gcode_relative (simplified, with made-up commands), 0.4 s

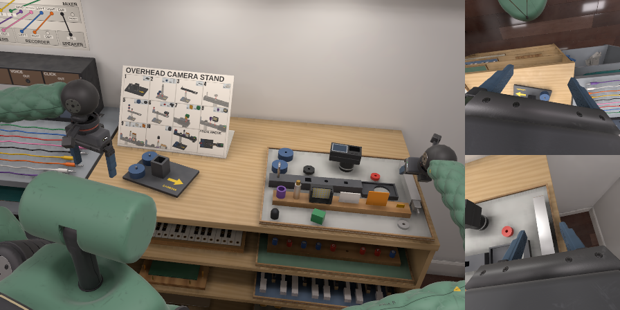R 1001 -481 82, 63 24 -74, 35 -94 0, 66. L 393 299 237, 0 0 -100, 0 100 0, 110. Base. Camera -277 -446 966, 72 36 -59, 45 -89 2

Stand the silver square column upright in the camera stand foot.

T1 G91 G1 X0.0 Y0.5 Z-6.6 A0.0 B0.0 C0.0 S48.4
T2 G91 G1 X-0.2 Y0.3 Z0.0
